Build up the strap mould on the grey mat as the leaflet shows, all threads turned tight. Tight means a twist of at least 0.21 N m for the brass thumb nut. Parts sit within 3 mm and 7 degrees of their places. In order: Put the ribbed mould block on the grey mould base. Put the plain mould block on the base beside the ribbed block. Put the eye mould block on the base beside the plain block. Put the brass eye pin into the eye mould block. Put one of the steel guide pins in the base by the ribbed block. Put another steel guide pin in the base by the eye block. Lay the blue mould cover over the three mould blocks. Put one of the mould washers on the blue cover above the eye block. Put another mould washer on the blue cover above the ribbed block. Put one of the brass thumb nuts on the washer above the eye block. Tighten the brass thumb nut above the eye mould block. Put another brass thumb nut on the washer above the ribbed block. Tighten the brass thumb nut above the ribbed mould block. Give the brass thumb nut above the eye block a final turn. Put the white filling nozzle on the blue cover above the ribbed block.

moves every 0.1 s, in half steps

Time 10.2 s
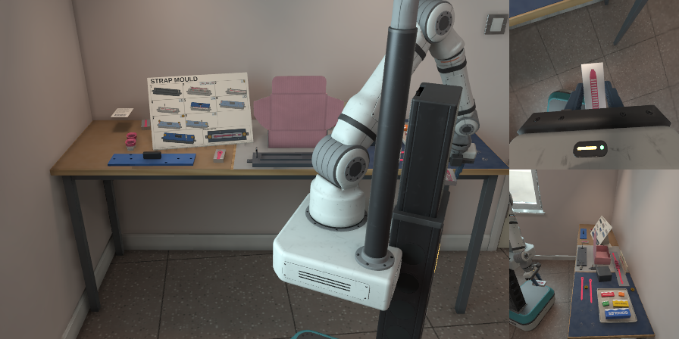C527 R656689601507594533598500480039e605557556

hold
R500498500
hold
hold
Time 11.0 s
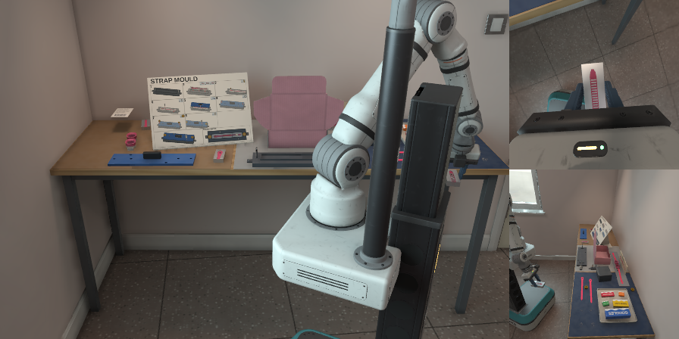C527 R658689599508594533598500478039e606557556

B504500500
B509500500
B518500503
B524501504
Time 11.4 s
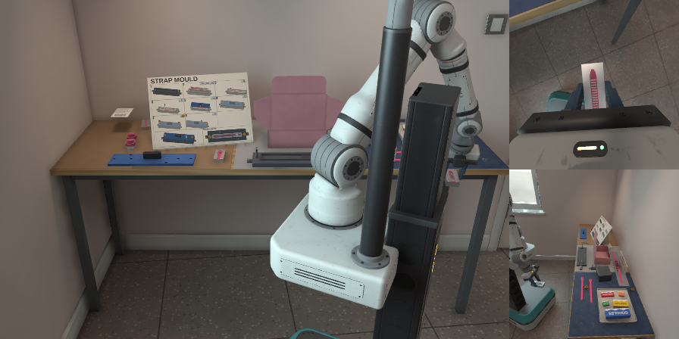C527 R657689599508594533597500477039e604557557

B530501504
B534501504
B539501503
B544501502
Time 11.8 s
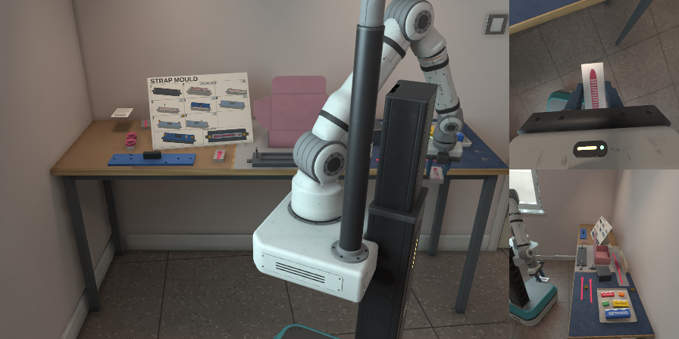C527 R645689605508594532597500477039e593557563

B549501501
B553501500
B557501499
B561501498
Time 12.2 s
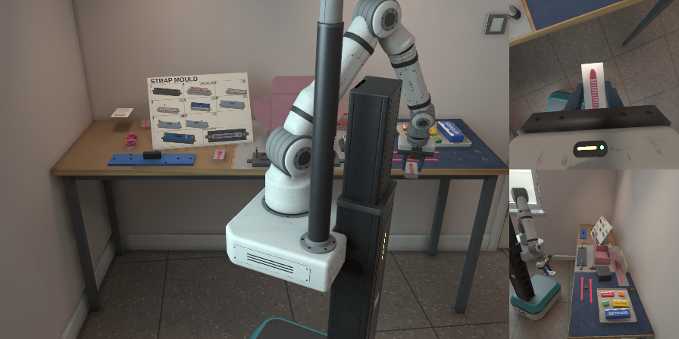C527 R627689615508594532597500477039e574557572

B564501496
B566501495
B568501494
B569500493
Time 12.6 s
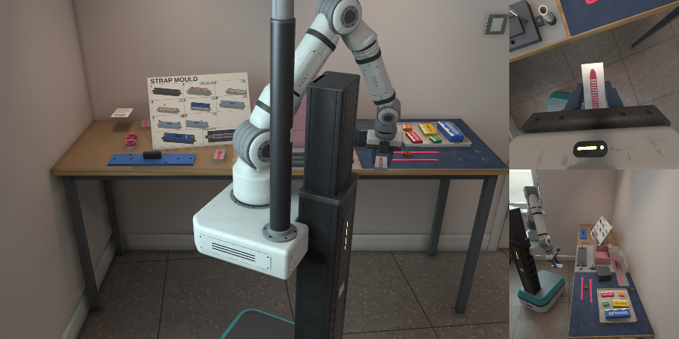C527 R604689627508594532597500477039e551557585

B570500492
B571500492
B571501493
B570501493
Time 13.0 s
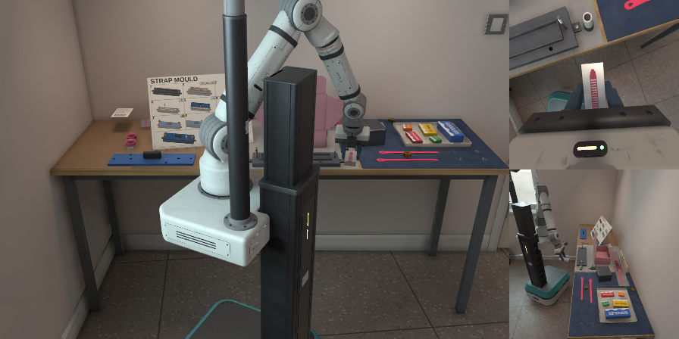C527 R580689640508594532597500476039e527557598

B568501493
B566500492
B564500492
B561500492
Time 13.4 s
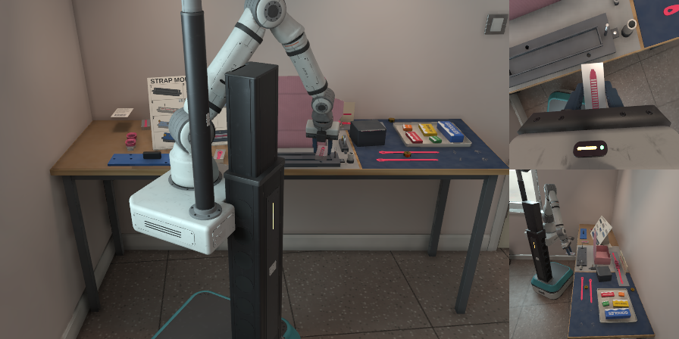C527 R557689652509594532597500475039e504557610

B557500492
B553500491
B549500491
B544500492
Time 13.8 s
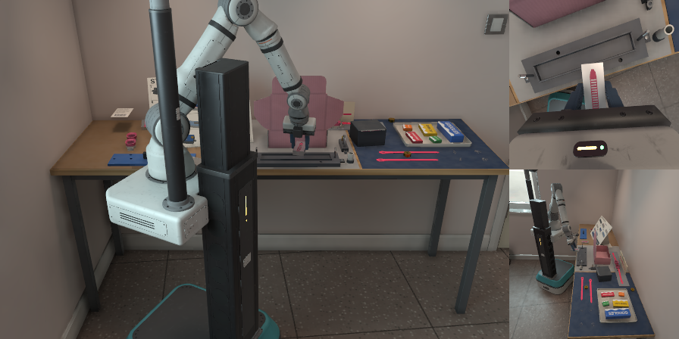C527 R539689662509594532597500474039e485557621

B539500492
B534500491
B528500491
B522500492
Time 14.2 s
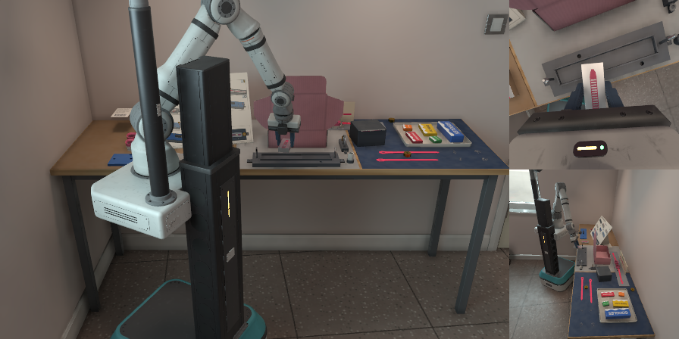C527 R527689669509594532597500474039e473557627

B516500493
B510500493
hold
hold
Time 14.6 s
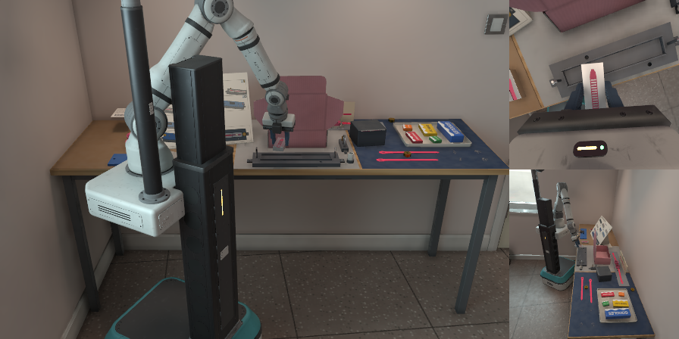C527 R524689670509594532596500473039e470557630

hold
hold
R503466500500504500500 B500500500
R513438503500512500500
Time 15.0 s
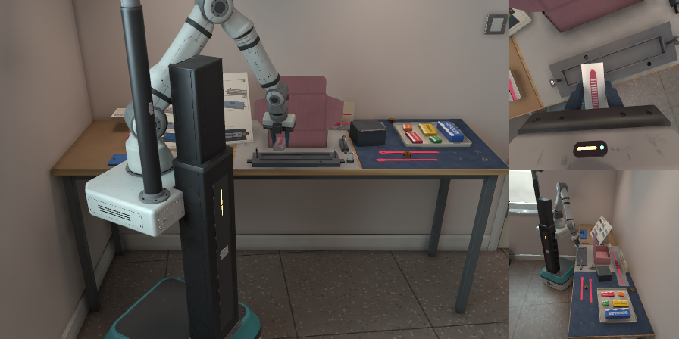C527 R524687670509594532596500472039e469557629

R535442508500534500500
R555478514500558500500
R572508519500572500500
R572518519500574500500
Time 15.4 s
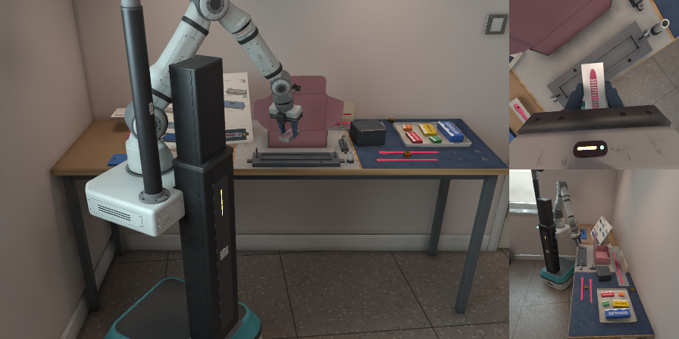C527 R534681672519594527582500442039e467556630

R567520516500572500500
R567522516500570500500
R565522514500570500500
R565520514500570500500
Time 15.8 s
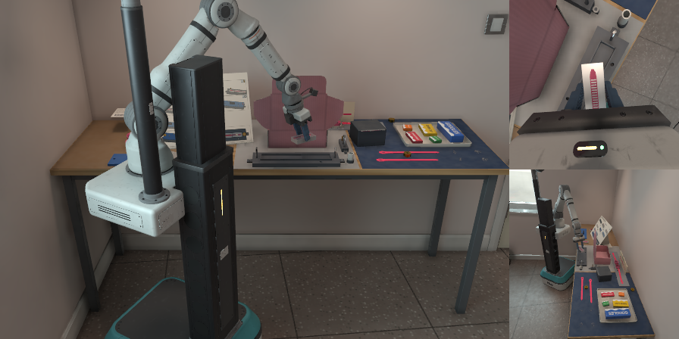C527 R547685676529594515546500411039e474563636

R565522514499572498500
R564528513499574498500
R547536511499556498500
R528542506502530499500
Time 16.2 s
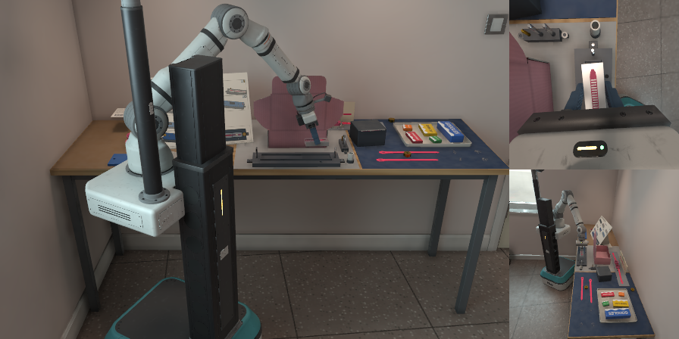C527 R560691678533594500501499400039e481573644

R511534501
R504520499
R501506502500502500500
hold
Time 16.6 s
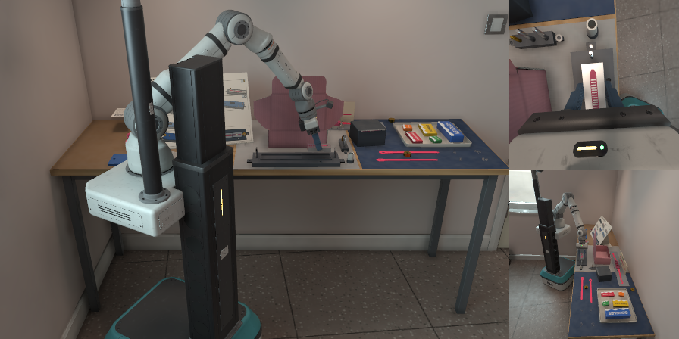C527 R561696678533594499497500400039e484577645

hold
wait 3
R500502500
R500506500
R500508500
